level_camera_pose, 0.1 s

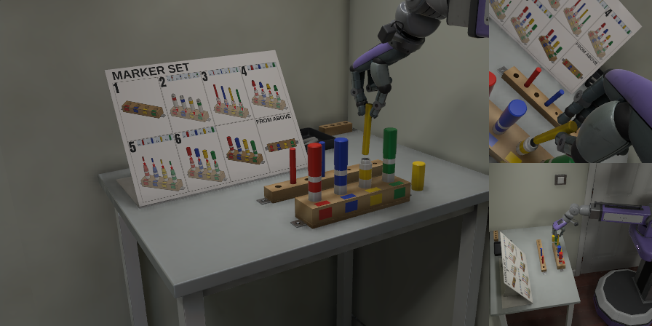R 219 232 927, 0 100 0, -56 0 83, 7, tips 15 35 122, 24 57 121, 6 58 123, -8 30 73, -18 32 65. Base. Camera 425, -2 33 94, 100 5 0
R555558482500600500444500583007t500500500i500500500m500500500r500500500l500500500 B500500500

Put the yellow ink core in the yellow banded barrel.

R555560482500600500444500583000t501504499i500499500m500498499r500500498l501500500
